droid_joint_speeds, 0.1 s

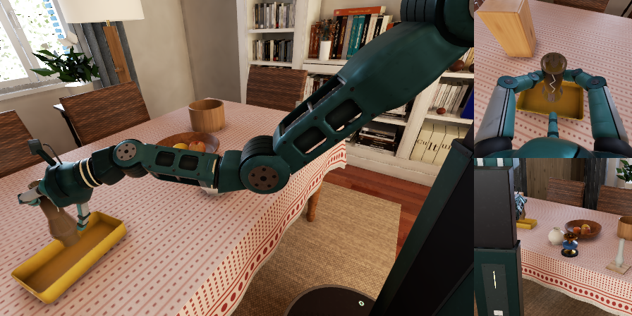R joints -1 38 61 56 -31 77, 801 46 969, 83 -11 -54, -38 -82 -42, 79, tips 0 -25 153, 23 13 154, -80 46 150. Torso joints 665. Base. Camera 300 371 1296, 16 -84 -52, -99 -15 -6

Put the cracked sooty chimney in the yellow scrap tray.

[-0.06, 0.02, -0.16, -0.03, 0.09, -0.13, 0.57, 0.000, 0.000, 0.000, 0.000, 0.000, 0.000, 0.000, 0.000, 0.000, 0.000, 0.000, 0.000, 0.00]
